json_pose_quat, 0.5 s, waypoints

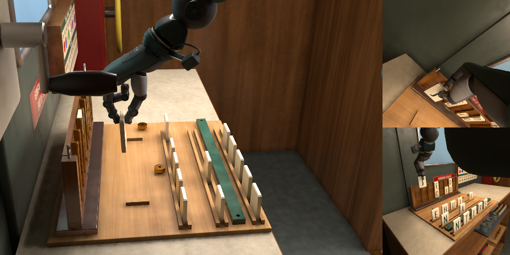R 162 666 242, 10 5 -99, 5 100 5, 0, tips 16 39 124, 16 57 125, 7 45 63. Base. Camera -624 669 597, 89 -15 -43, -15 -99 3
{"arm": {"position": [0.162, 0.666, 0.242], "rotation": [0.049, 0.024, 0.998, 0.024], "gripper": 0.000, "thumb": [0.016, 0.039, 0.124], "index": [0.016, 0.057, 0.125], "middle": [0.007, 0.045, 0.063]}, "base": [0.000, 0.000, 0.000]}

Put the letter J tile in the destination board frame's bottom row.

{"arm": {"position": [0.171, 0.754, 0.253], "rotation": [0.050, 0.024, 0.998, 0.034], "thumb": [0.017, 0.047, 0.121], "index": [0.017, 0.049, 0.122], "middle": [0.007, 0.045, 0.062]}, "base": [-0.001, 0.000, 0.000]}
